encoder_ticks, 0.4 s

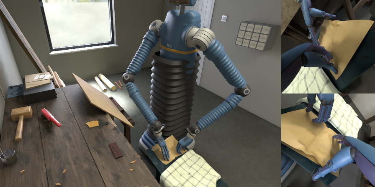R joints 44 -1 -117 70 46 -37 10, 327 224 391, -4 -28 -96, 3 96 -29, 116, tips 16 -20 141, 26 152 119, 4 172 118, -17 156 119. L joints -40 29 -14 99 -3 -19 25, 173 345 376, -3 0 -100, -98 19 3, 37, tips 15 -15 144, 23 -67 142, 6 -68 142, -10 -68 137. Torso joints 446. Camera 1142 1066 1569, -51 -71 -48, -81 58 1
2552,2037,714,2846,2568,1625,2158,116,16,-20,141,26,152,119,4,172,118,-17,156,119,1596,2382,1889,3170,2017,1835,2335,37,15,-15,144,23,-67,142,6,-68,142,-10,-68,137,446

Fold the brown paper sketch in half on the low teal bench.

2559,2045,719,2870,2562,1611,2167,116,15,-20,142,26,152,120,4,172,118,-17,155,119,1588,2387,1892,3188,2019,1824,2335,38,14,-15,144,23,-67,143,7,-67,142,-10,-69,137,446
